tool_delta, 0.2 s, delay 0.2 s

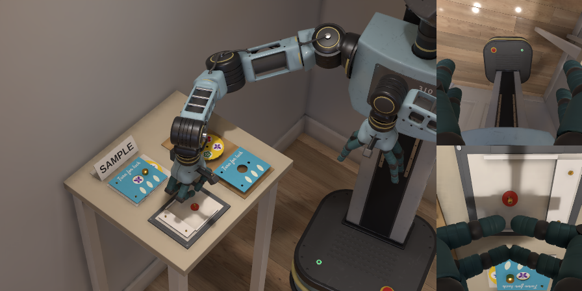R -45 1446 1109, 0 100 0, -63 0 -78, 4, tips 19 -11 107, 19 9 107, -19 6 108, -19 -6 108. L 381 1292 1085, 0 100 0, -88 0 47, 112, tips 19 66 131, 19 -66 131, -19 -66 131, -19 66 131. Base. Camera 1496, 1 75 66, 100 -2 0

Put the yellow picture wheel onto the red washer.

R496491491500500505534t500481508i500523509m500524508r500476508 L500500500
